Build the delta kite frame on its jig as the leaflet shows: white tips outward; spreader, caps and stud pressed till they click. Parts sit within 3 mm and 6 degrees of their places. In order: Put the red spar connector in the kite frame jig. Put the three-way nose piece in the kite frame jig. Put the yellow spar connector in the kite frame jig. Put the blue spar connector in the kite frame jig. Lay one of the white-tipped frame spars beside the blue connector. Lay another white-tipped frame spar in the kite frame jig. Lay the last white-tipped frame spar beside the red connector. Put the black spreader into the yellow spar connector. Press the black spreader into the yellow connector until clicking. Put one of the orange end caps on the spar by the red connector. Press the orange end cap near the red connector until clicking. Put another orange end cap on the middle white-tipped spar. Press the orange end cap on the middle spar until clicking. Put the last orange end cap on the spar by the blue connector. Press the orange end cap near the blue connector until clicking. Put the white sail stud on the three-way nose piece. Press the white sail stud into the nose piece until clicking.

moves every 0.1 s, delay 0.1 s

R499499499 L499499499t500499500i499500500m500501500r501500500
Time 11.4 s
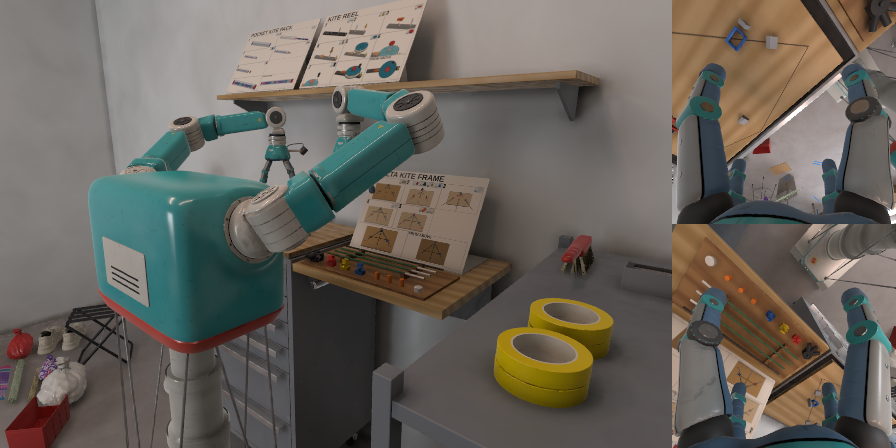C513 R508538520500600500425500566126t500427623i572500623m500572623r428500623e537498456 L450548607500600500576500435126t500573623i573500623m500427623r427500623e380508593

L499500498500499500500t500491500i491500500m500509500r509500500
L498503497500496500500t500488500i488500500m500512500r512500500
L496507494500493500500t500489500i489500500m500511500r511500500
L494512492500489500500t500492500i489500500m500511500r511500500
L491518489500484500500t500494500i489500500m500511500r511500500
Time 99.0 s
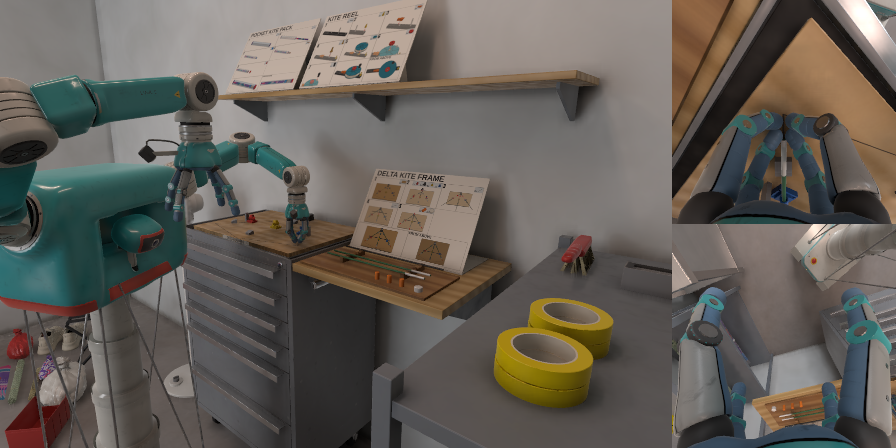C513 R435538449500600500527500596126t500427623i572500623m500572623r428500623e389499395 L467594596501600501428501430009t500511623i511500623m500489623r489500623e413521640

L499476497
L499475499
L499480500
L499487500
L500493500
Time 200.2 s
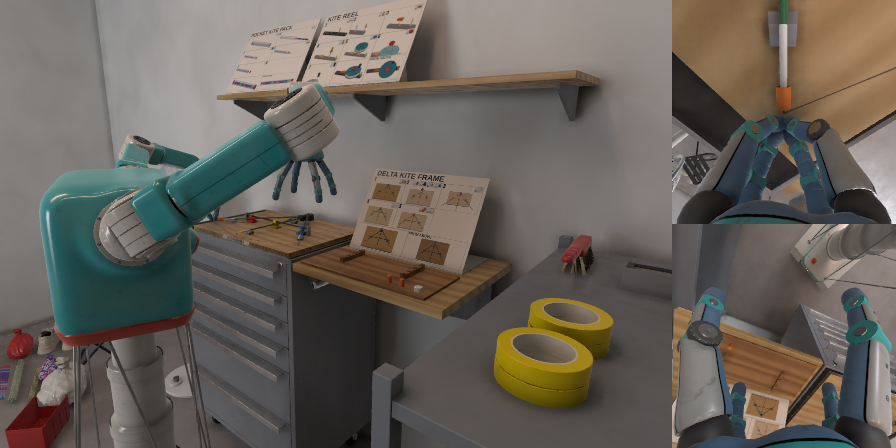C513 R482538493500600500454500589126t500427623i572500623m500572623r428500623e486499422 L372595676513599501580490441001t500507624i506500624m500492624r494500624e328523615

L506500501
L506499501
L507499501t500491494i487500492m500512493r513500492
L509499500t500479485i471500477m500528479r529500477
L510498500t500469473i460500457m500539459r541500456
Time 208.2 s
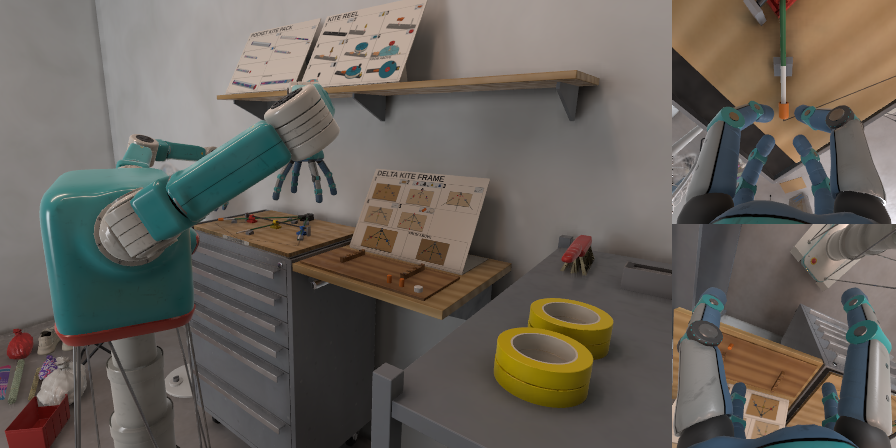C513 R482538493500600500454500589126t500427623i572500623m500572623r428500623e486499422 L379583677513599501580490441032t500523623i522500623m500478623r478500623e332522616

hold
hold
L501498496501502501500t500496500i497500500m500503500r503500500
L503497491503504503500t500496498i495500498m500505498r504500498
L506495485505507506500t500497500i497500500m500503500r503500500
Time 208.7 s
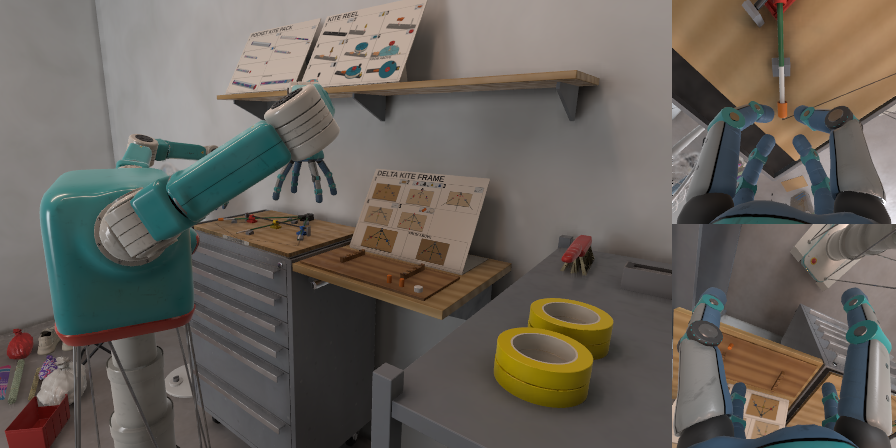C513 R482538493500600500454500589126t500427623i572500623m500572623r428500623e486499422 L379582676512599502579492439029t500521623i521500623m500479623r479500623e332522616

L508494479506511509500t500497499i497500499m500504499r503500499
L511493471508515513500t500495498i493500497m500507497r507500497
L514493465510517516500t500499500i499500500m500501500r501500500
L516494461510519519500t500502501i502500501m500498501r498500501
L518496459510521521500i504500502m500496502r496500502
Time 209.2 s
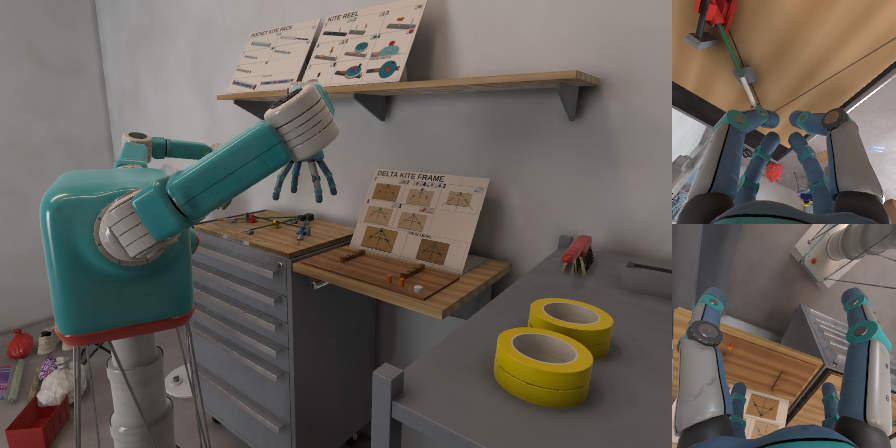C513 R482538493500600500454500589126t500427623i572500623m500572623r428500623e486499422 L385579662491598516560519422019t500517622i516500621m500484622r484500621e329520615

L518499459508521522500
L518502458506520523500r499500501
L517505460505518523500e538500508
L515506463504516522500
L512505469503513519500
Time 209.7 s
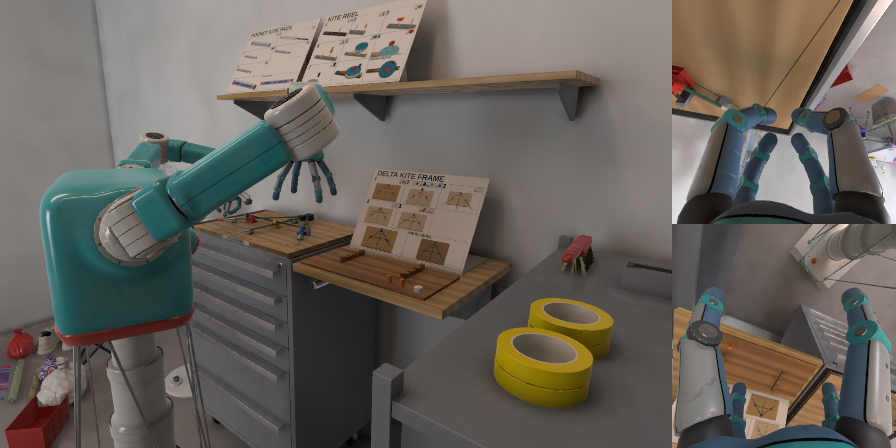C513 R482538493500600500454500589126t500427623i572500623m500572623r428500623e486499422 L395580640461584538514546412024t500519623i519500623m500481623r481500623e342520618

L509505476501510515500
L506504483501506511500
L503502489500504507500
L500500495500502503500e508498499
L499499498
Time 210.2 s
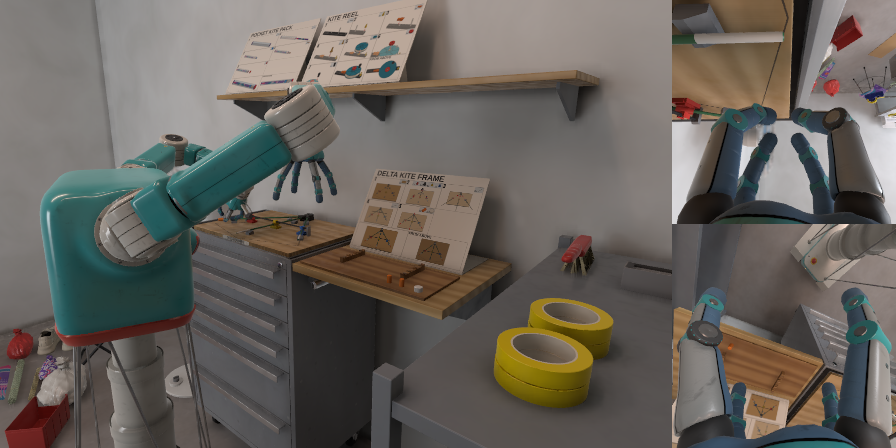C513 R482538493500600500454500589126t500427623i572500623m500572623r428500623e486499422 L399582630450573546490548413024t500519623i519500623m500481623r481500623e357522620

hold
hold
hold
B500500496
L499499500 B500500489
B500500480
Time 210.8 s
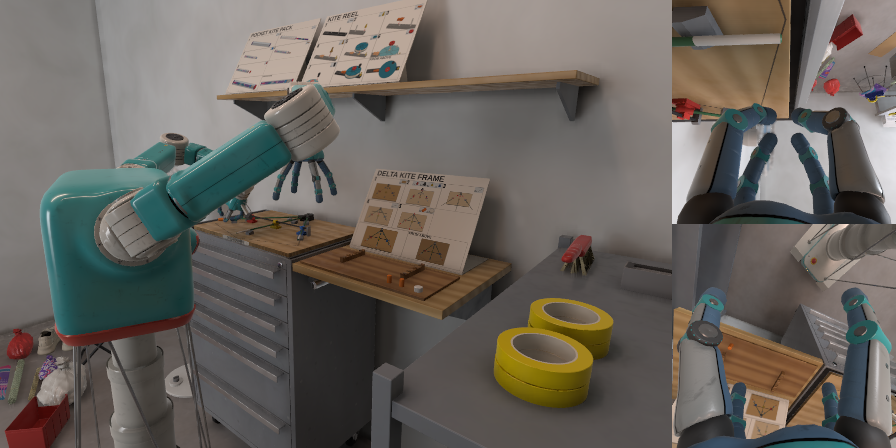C513 R482538493500600500454500589126t500427623i572500623m500572623r428500623e486499422 L399582630450573546490548413024t500519623i519500623m500481623r481500623e358521620

L500499499 B500499471
B500498465
R500499499 B500497458
B500496451
R500499499 B500495446
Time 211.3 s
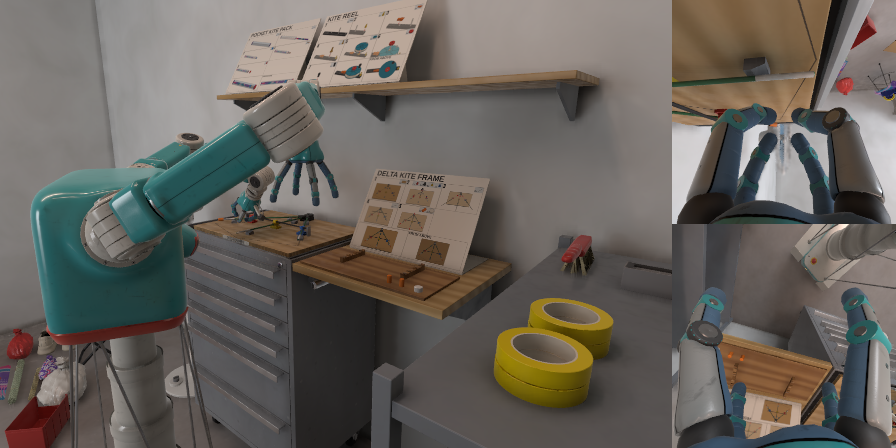C513 R482538482500600500464500593126t500427623i572500623m500572623r428500623e479499411 L415583628455573551481548415024t500519623i519500623m500481623r481500623e374521622

L500498499 B500493441
B500491437
B500490431
R499499499 L500499500 B501488426
B502485424
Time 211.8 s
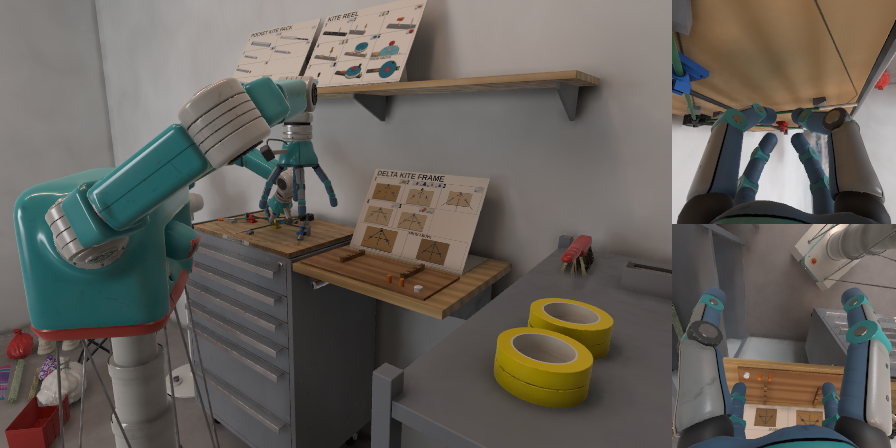C513 R480538460500600500486500599126t500427623i572500623m500572623r428500623e460499392 L448582618468573560462548421024t500519623i519500623m500481623r481500623e406521622

B502483423
B501481423
B501478426
B501475426
L500499499 B501472426
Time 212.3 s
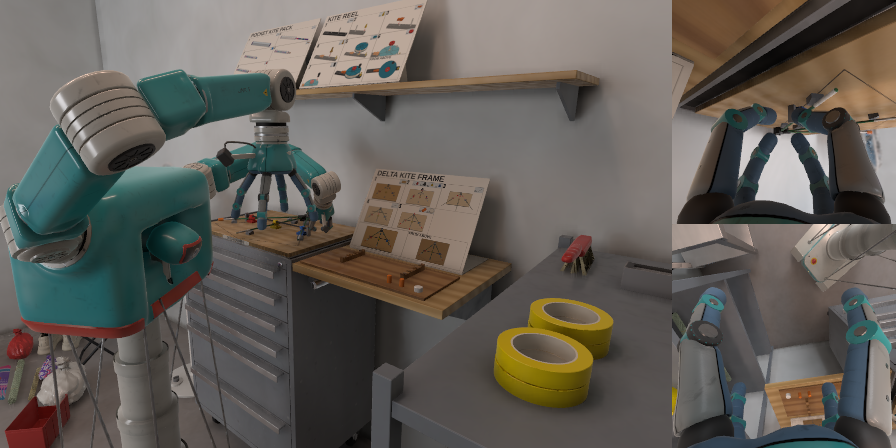C513 R470538433500600500517500599126t500427623i572500623m500572623r428500623e431499374 L488583593488573567440548436024t500519623i519500623m500481623r481500623e449521610

B501470429
L499499500 B500467431
R499498500 B499464438
B499461442
B499459446
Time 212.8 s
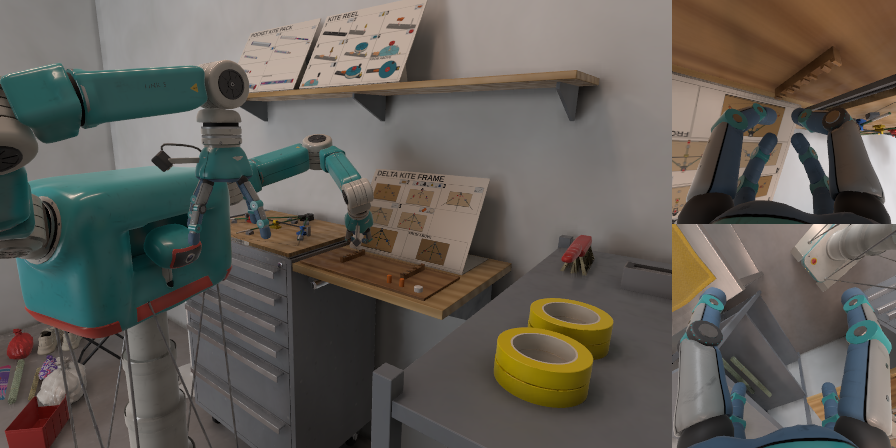C513 R455538410500600500545500589126t500427623i572500623m500572623r428500623e399499366 L519583558509573568423548458024t500519623i519500623m500481623r481500623e488521585

B499456454
B498454462
L499499502 B498451471
B497450474
B497448480
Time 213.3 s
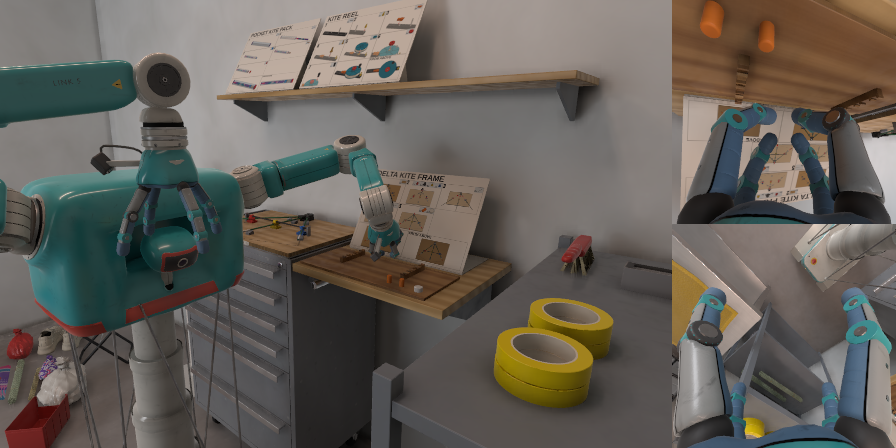C513 R439538396500600500565500576126t500427623i572500623m500572623r428500623e375499366 L536583525524573564416548476024t500519623i519500623m500481623r481500623e512521559

B496447479
B497446480
L498498502 B497446479
hold
hold
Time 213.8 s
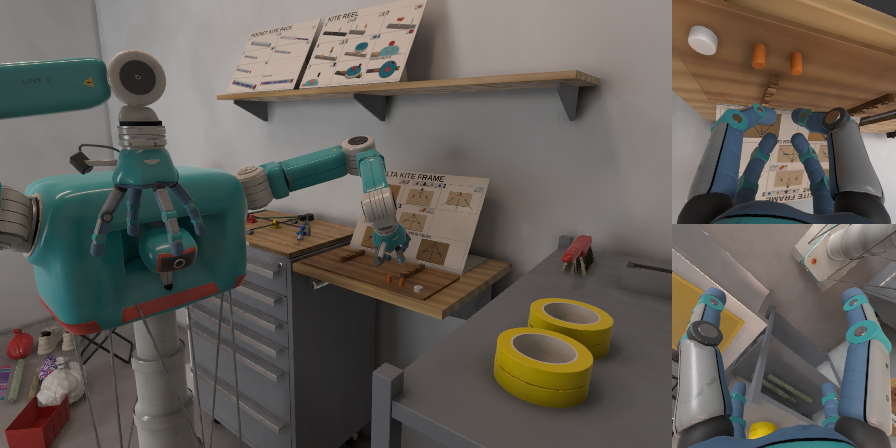C513 R435538394500600500569500573126t500427623i572500623m500572623r428500623e369499367 L538582517528573562415548481024t500519623i519500623m500481623r481500623e516521552

hold
hold
hold
R500499500
hold
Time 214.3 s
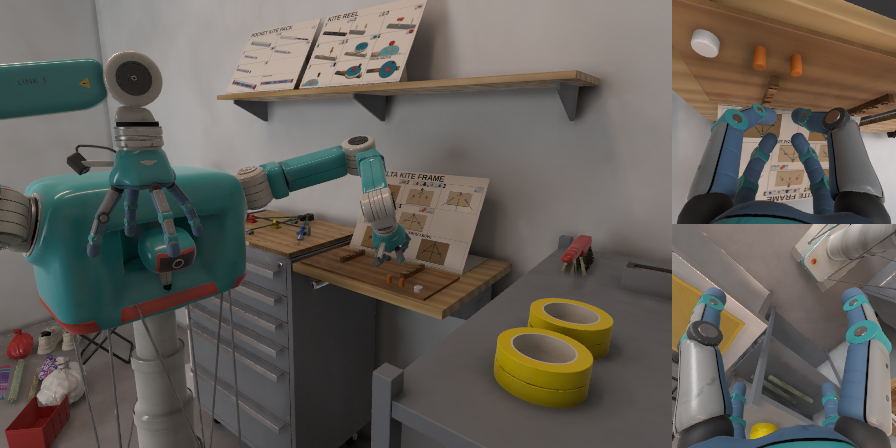C513 R434538394500600500570500572126t500427623i572500623m500572623r428500623e367499368 L538583516528573562414548482024t500519623i519500623m500481623r481500623e516521552

hold
hold
hold
L499502500 B500500500
L496506500e501500496
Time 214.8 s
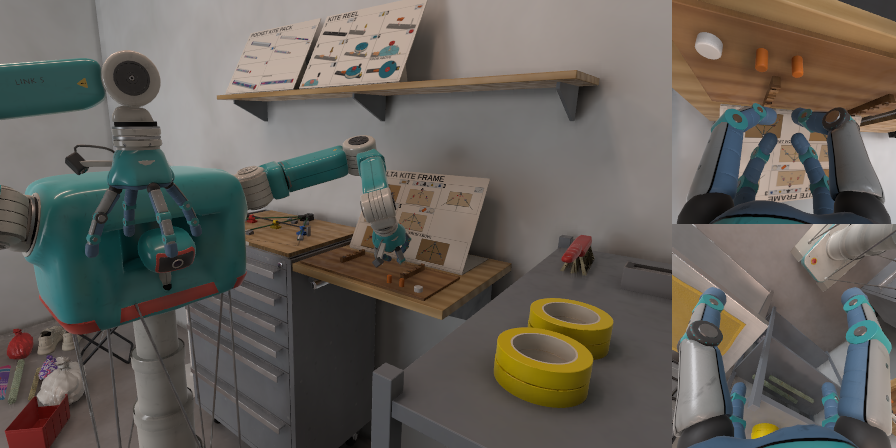C513 R433538394500600500570500571126t500427623i572500623m500572623r428500623e367499368 L539583516528573562414548482024t500519623i519500623m500481623r481500623e516521551

L492512498500501500500e502499492
R502499502500499500500 L491517503e501501496
R504499502 L491522504
L491522503
R496497501 L494518502500501500500
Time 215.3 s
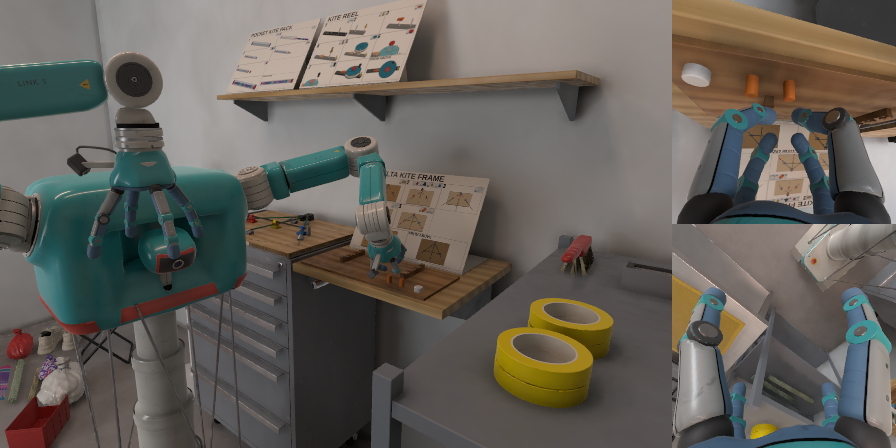C513 R434538394500600500570500572126t500427623i572500623m500572623r428500623e367499369 L535591516529573562414548483024t500519623i519500623m500481623r481500623e517522549

L500514502
R498499499500501500500 L504510503500501500500
L503506504t500496500i496500500m500504500r504500500
R498499501 L500502504r505500500
Lt500495500i495500500m500505500r505500500
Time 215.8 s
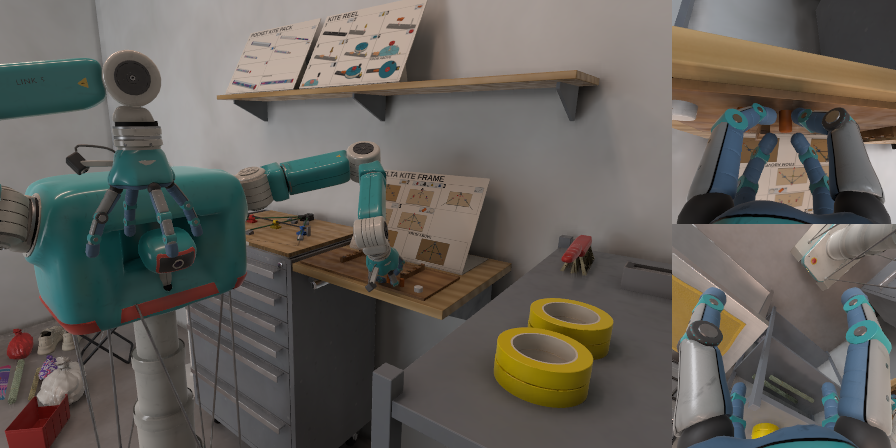C513 R433538394500600500570500571126t500427623i572500623m500572623r428500623e367499368 L535599517529573562414548484023t500518623i518500623m500482623r481500623e518526548

Lt500495500i495500500m500505500r505500500
Lt500495500i495500500m500505500r505500500
Lt500495500i495500500m500505500r505500500
Lt500499500i498500499m500503499r503500499
Lt500496497i493500496m500508495r508500495
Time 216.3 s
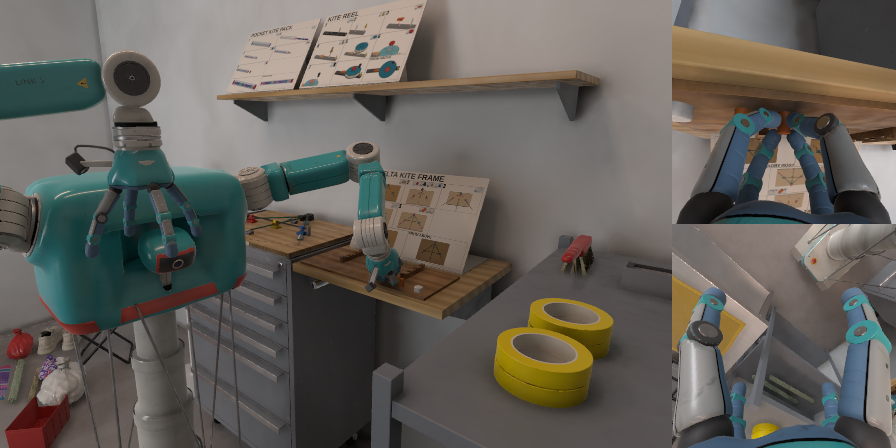C513 R433538394500600500570500571126t500427623i572500623m500572623r428500623e367499368 L535599517529573562414548484012t500512624i513500624m500487624r487500624e518526548

hold
L500495500m500507496r507500496
L500490501r506500497
L499484501
L499478500
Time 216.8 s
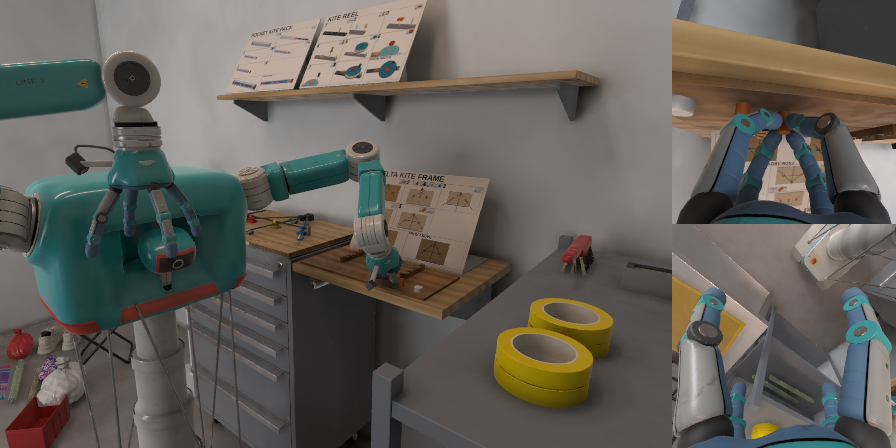C513 R433538394500600500570500571126t500427623i572500623m500572623r428500623e367499368 L535597517529573562414548484010t500511623i512500623m500488623r488500623e518525549

L500470500499499498500
L499466499497496496500
L497473497494490490500
L496483494491485483500
L496492493489482480500
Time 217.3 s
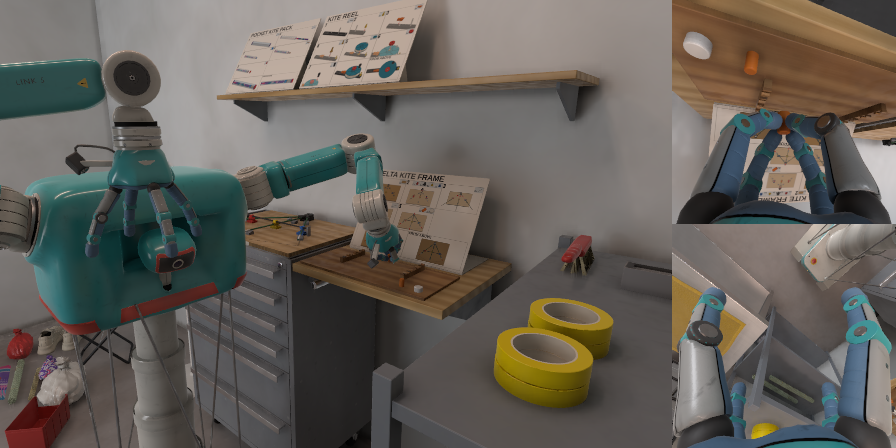C513 R433538394500600500570500571126t500427623i572500623m500572623r428500623e367499368 L535583517531574560419554475010t500511623i512500623m500488623r488500623e515520553

L495495493488481479500e500496496
L495497494488481479500
L495498493487480480500
L495499493486480480500
L495499493485481480500e500496495
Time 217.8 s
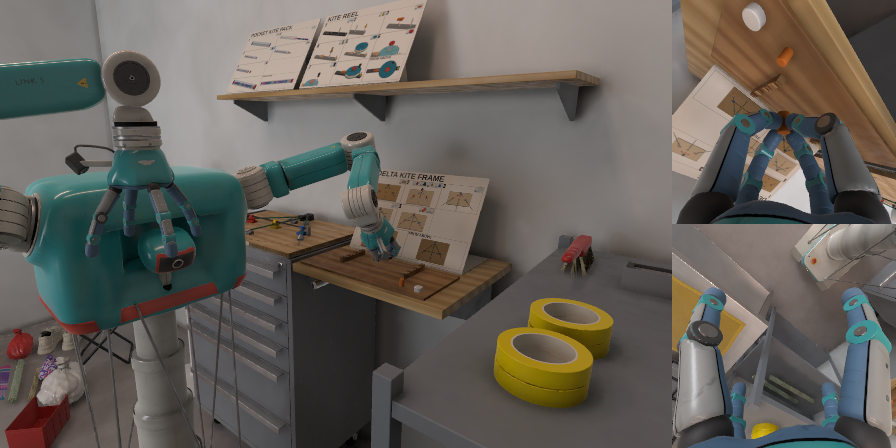C513 R433538394500600500570500571126t500427623i572500623m500572623r428500623e367499368 L533581512538573556459568439010t500511623i512500623m500488623r488500623e516519551

L495499494485481480500e499493494
L495498493485481481500e500496494
L495498493484481482500e501500495
L495499494484481482500e502502497
L495500494484481482500e501500494
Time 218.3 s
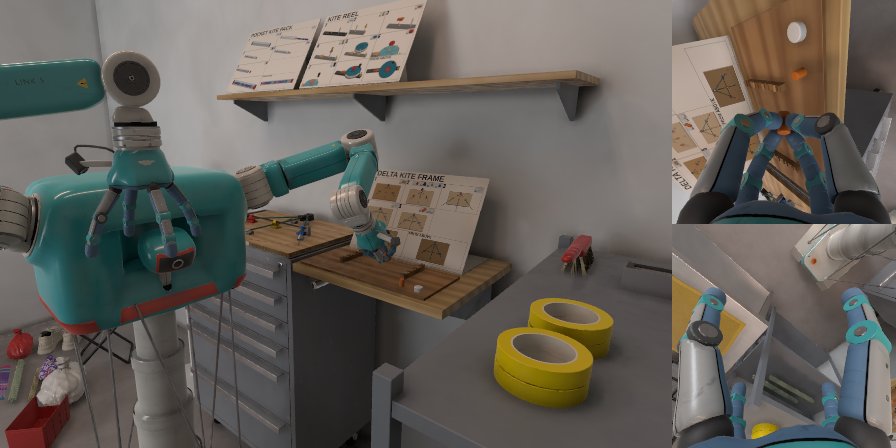C513 R433538394500600500570500571126t500427623i572500623m500572623r428500623e367499368 L531580508546573551509553416010t500511623i512500623m500488623r488500623e516517548

L495499493483481482500e499493492
L495499493483481482500e500494492
L495499493482481483500
L495500494482481483500
L495500494482481483500e500495491
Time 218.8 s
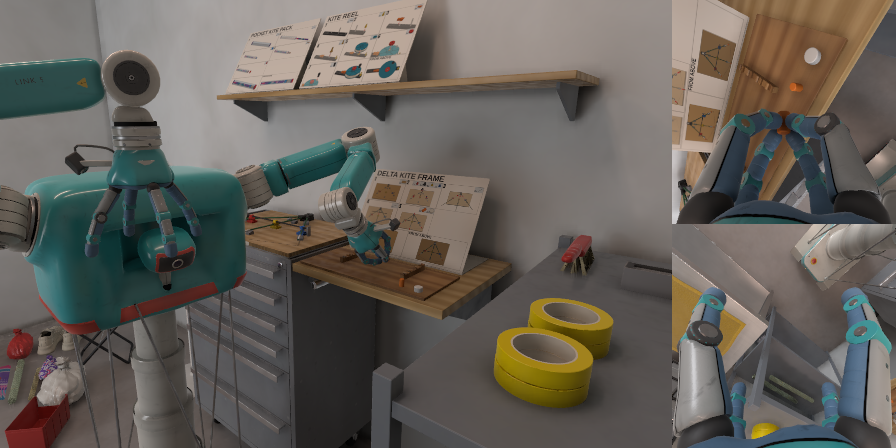C513 R433538394500600500570500571126t500427623i572500623m500572623r428500623e367499368 L528581504553571546553515416010t500511623i512500623m500488623r488500623e516516545

L495501493481482484500e499493491
L495501493480482485500
L495501494481483485500
L496501495483484487500e500496490
L497501495485487489500e499493491
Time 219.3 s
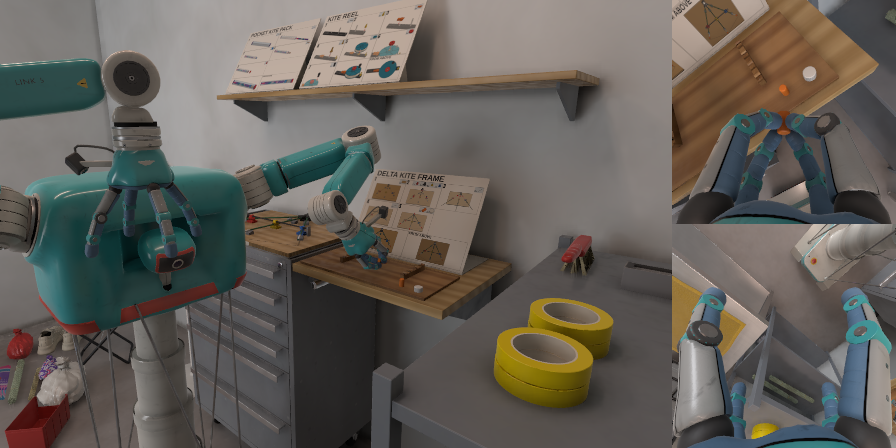C513 R433538394500600500570500571126t500427623i572500623m500572623r428500623e367499368 L526582500560570540575469442010t500511622i512500623m500488623r488500623e517515541

L497500496488490491500
L497500498492493494500
L499500499495495497500
hold
hold
